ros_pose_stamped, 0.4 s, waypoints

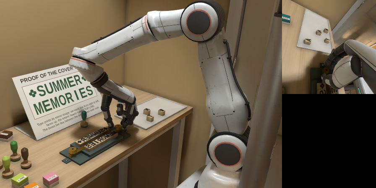R 502 18 45, 0 2 -100, -44 -90 -2, 29, tips 23 42 177, 34 93 179, 9 91 177, -14 59 83, -31 58 76. Base. Camera -210 731 571, 60 -71 -37, -75 -66 5
pose: {position: {x: 0.5018, y: 0.0178, z: 0.0448}, orientation: {x: -0.974, y: 0.226, z: 0.002, w: 0.012}}
gripper: {position: 0.0291}
thumb: {thumb_x: 0.0230, thumb_y: 0.0415, thumb_z: 0.1765}
index: {index_x: 0.0336, index_y: 0.0927, index_z: 0.1785}
middle: {middle_x: 0.0086, middle_y: 0.0912, middle_z: 0.1773}
ring: {ring_x: -0.0144, ring_y: 0.0594, ring_z: 0.0832}
little: {little_x: -0.0313, little_y: 0.0575, little_z: 0.0758}
base: {forward: 0.0000, left: 0.0000, turn_left: 0.000}

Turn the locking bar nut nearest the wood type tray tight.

pose: {position: {x: 0.4996, y: 0.0174, z: 0.0388}, orientation: {x: -0.974, y: -0.226, z: -0.005, w: 0.006}}
gripper: {position: 0.0203}
thumb: {thumb_x: 0.0215, thumb_y: 0.0460, thumb_z: 0.1765}
index: {index_x: 0.0336, index_y: 0.0868, index_z: 0.1775}
middle: {middle_x: 0.0086, middle_y: 0.0879, middle_z: 0.1773}
ring: {ring_x: -0.0144, ring_y: 0.0572, ring_z: 0.0941}
little: {little_x: -0.0302, little_y: 0.0551, little_z: 0.0851}
base: {forward: 0.0000, left: 0.0001, turn_left: 0.000}
